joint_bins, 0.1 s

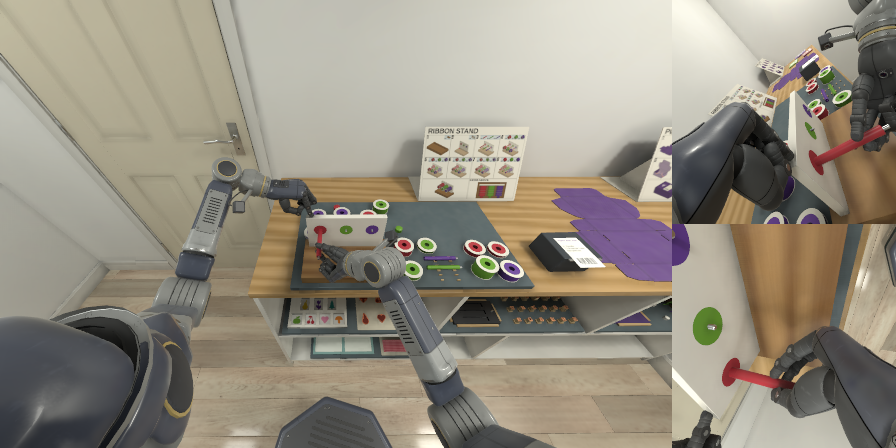R joints -15 25 -24 93 26 -68 157, 485 160 125, 44 90 -7, 2 -8 -100, 7, tips 13 33 125, 25 54 125, 6 56 125, -10 43 56, -22 41 51. L joints 44 52 -36 69 91 -89 -65, 557 215 185, 16 -41 -90, -30 85 -44, 0, tips 21 -44 80, 17 -51 125, 6 -44 74, -10 -40 66, -22 -39 60. Torso joints 586. Base. Head 14 45. Camera 108 21 630, 68 17 -71, 25 -97 0

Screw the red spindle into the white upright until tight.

125 135 124 127 118 116 130 25 128 127 127 129 129 127 128 129 128 128 128 128 128 128 128 128 128 128 128 128 128 128 0 128 128 128 128 128 128 128 128 128 128 128 128 128 128 128 128 128 128 128 128 128
